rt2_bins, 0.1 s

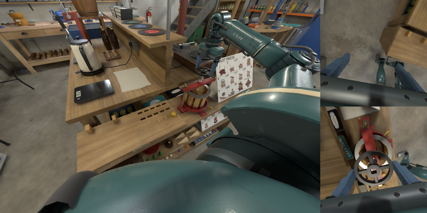R 404 -557 274, 0 1 -100, -99 12 0, 89. L 482 332 408, 0 0 -100, 0 -100 0, 110. Base. Head -35 46. Camera 95 -46 556, 56 -40 -72, -58 -82 0

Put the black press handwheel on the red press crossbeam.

0 128 128 127 128 128 128 72 128 128 128 128 128 128 0 128 128 128 128 128
